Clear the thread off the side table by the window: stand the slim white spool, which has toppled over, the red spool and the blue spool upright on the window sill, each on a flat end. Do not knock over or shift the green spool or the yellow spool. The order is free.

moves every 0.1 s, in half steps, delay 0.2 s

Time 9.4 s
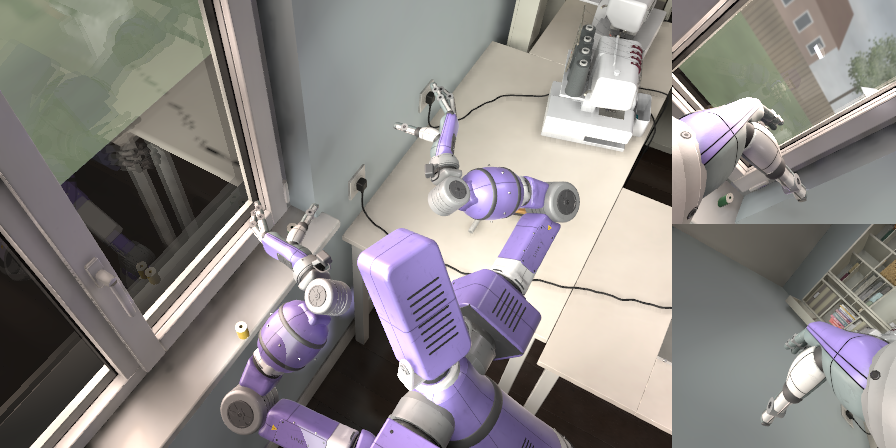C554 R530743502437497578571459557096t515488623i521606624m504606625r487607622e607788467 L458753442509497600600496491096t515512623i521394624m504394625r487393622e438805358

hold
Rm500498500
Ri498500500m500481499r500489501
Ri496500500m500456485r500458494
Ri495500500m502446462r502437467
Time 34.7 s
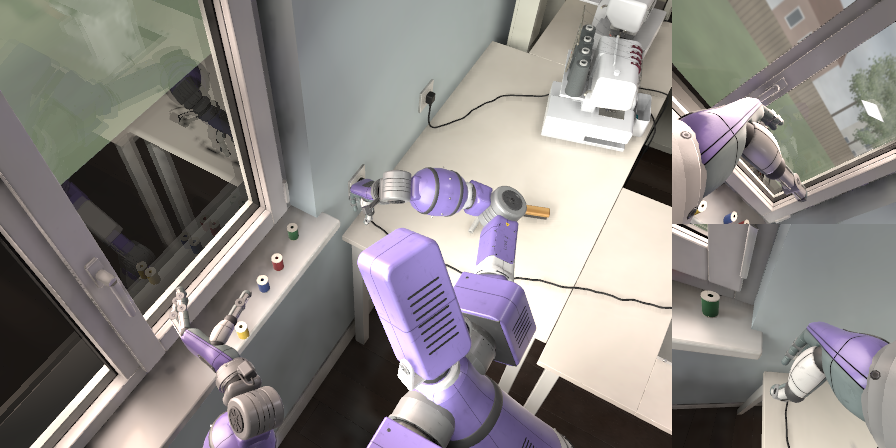C554 R502833500498600498443500582019t515523624i515569625m506544573r490540565e591810479 L430736382509498600600496491096t515512623i521394624m504394625r487393622e432807314

R592532544522480475500
R591534540521482478500i500501500e568454452
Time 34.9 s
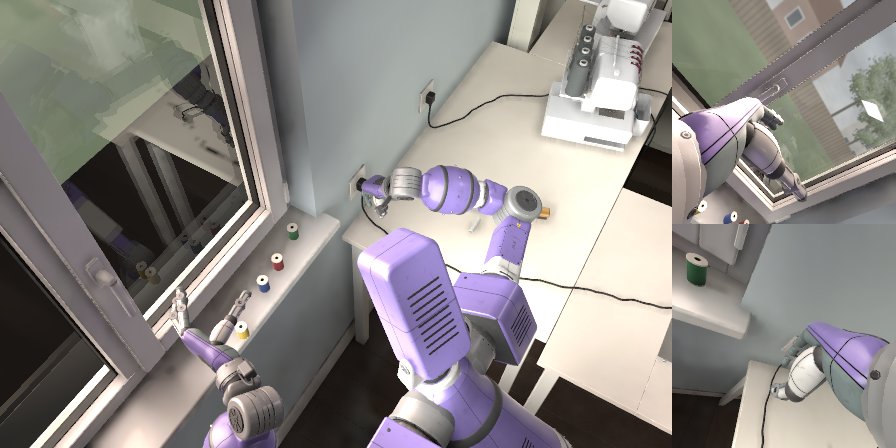C554 R512836505507600506437500578021t515522624i515571625m506543574r490540566e600805475 L430736382509498600600496491096t515512623i521394624m504394625r487393622e432807314

R595538536522482477500e569454445
R596538529523480479500e563452439
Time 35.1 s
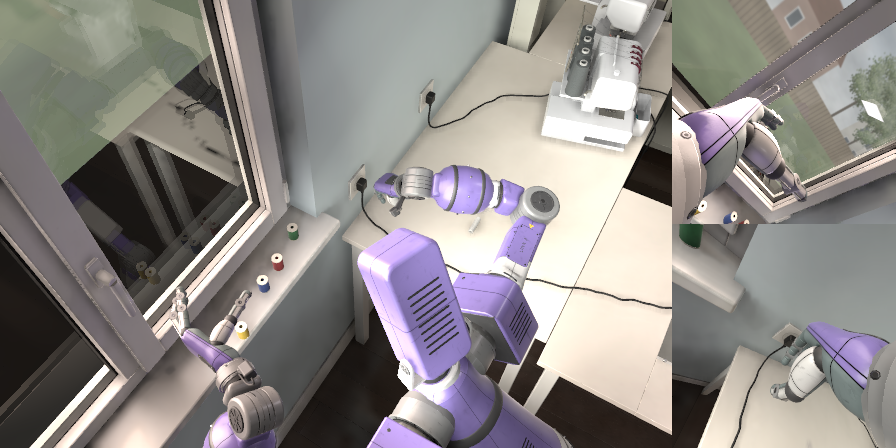C554 R525841511517597517430500571021t515521624i515572625m506543574r490540566e607800470 L430736382509497600600496491096t515512623i521394624m504394625r487393622e432807314

R599540521523480479500e560450434
R598542513524482480500e551456433
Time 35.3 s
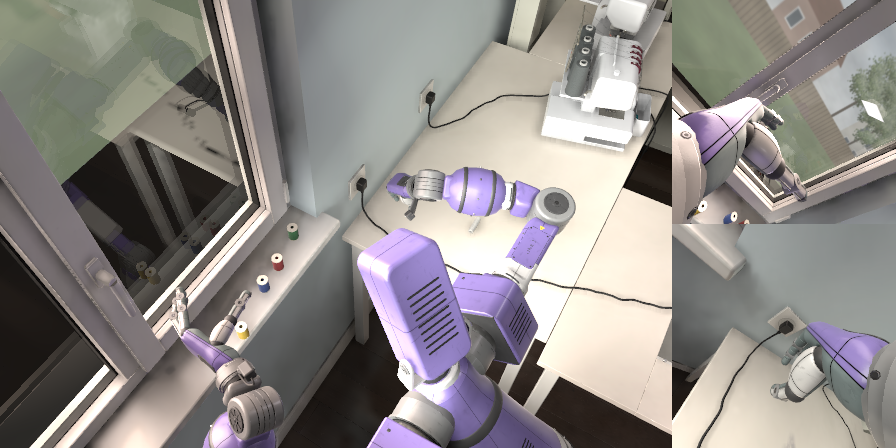C554 R533844514522595524426500568022t515521624i515572625m506543574r490540566e614795463 L430736382509498600600496491096t515512623i521394624m504394625r487393622e432807314

R599546506523482483500e546462431
R599550501518486487500e540472434
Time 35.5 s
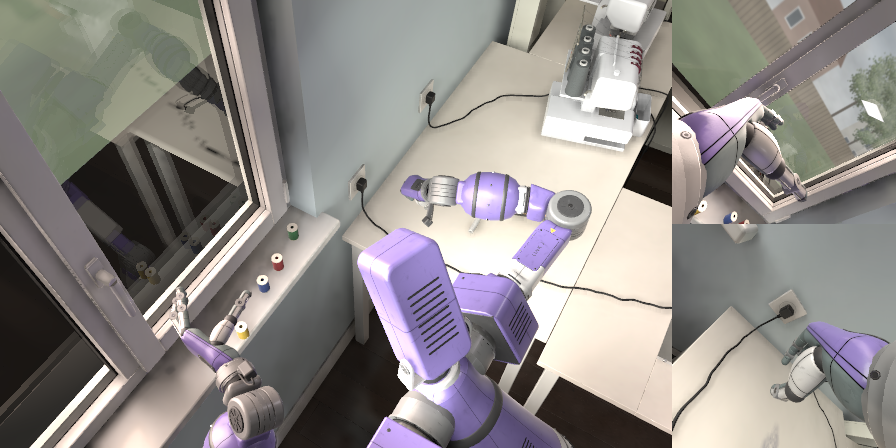C554 R544848517527590534422500562022t515521624i515572625m506543574r490540566e620790456 L430736382509498600600496491096t515512623i521394624m504394625r487393622e432807314

R594550499512490492500e532488444
R590554501
